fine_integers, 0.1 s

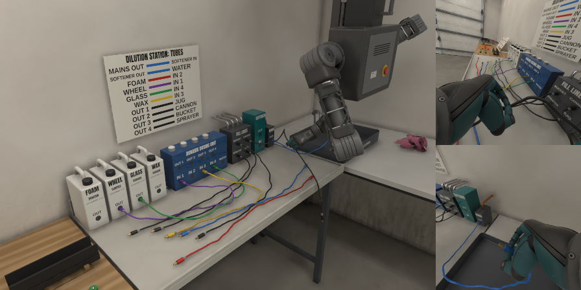R 323 -394 276, -22 41 -89, 97 10 -20, 1, tips 20 36 106, 19 59 108, 6 46 63, -10 44 56. L 238 110 163, 71 2 -71, 1 -100 -2, 0, tips 19 -38 106, 19 -51 107, 7 -44 63, -10 -43 56. Base. Camera -599 1339 789, 68 -62 -39, -68 -73 -3
32333,-39420,27552,-18342,-19463,-2025,131,1993,3610,10552,1870,5915,10757,642,4568,6263,-1010,4351,5582,23815,10989,16278,-28801,-74,-11969,0,1887,-3849,10581,1936,-5074,10728,691,-4442,6305,-982,-4278,5558,0,0,0

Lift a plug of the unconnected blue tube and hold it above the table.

32368,-39404,27549,-18344,-19466,-2026,0,1969,4487,10170,2012,4924,10194,644,4566,6271,-1057,4347,5529,27162,10335,19251,-28467,-118,-12869,3,2092,-5859,9237,2386,-3179,9209,691,-4448,6302,-979,-4233,5564,4,0,0
